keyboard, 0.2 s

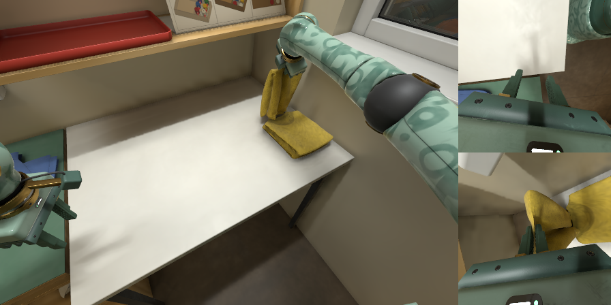R 199 327 671, 14 73 66, 39 58 -72, 6. L -336 404 147, -1 100 -1, 15 -1 -99, 48. Base. Head -9 49. Camera 1316, 0 75 66, 100 0 0

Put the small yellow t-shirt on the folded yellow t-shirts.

R> d6 f11 s10 k1 x2
